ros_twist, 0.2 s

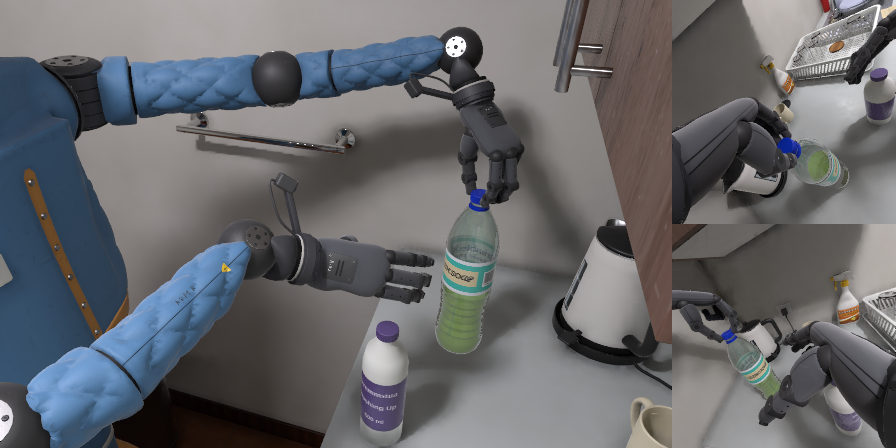R 557 217 280, 16 84 -51, 98 -19 0, 96, tips 17 -13 122, 29 106 123, 6 107 125, -18 107 121. L 669 379 324, 0 0 -100, -76 65 0, 22, tips 17 -27 124, 25 -66 125, 6 -65 124, -14 -43 56. Camera 683 -385 717, -27 81 -53, 95 32 0

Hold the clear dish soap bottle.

right_twist: {linear: {x: 0.000, y: 0.000, z: 0.000}, angular: {x: 0.00, y: 0.00, z: 0.00}}
right_gripper: {position: 0.096}
right_thumb: {thumb_x: 0.000, thumb_y: 0.000, thumb_z: 0.000}
right_index: {index_x: 0.000, index_y: 0.000, index_z: 0.000}
right_middle: {middle_x: 0.000, middle_y: 0.000, middle_z: 0.000}
right_ring: {ring_x: 0.000, ring_y: 0.000, ring_z: 0.000}
left_twist: {linear: {x: 0.000, y: 0.000, z: 0.000}, angular: {x: 0.00, y: 0.00, z: 0.00}}
left_gripper: {position: 0.008}
left_thumb: {thumb_x: 0.000, thumb_y: 0.000, thumb_z: 0.000}
left_index: {index_x: 0.000, index_y: 0.000, index_z: 0.000}
left_middle: {middle_x: 0.000, middle_y: 0.000, middle_z: 0.000}
left_ring: {ring_x: 0.000, ring_y: 0.000, ring_z: 0.000}
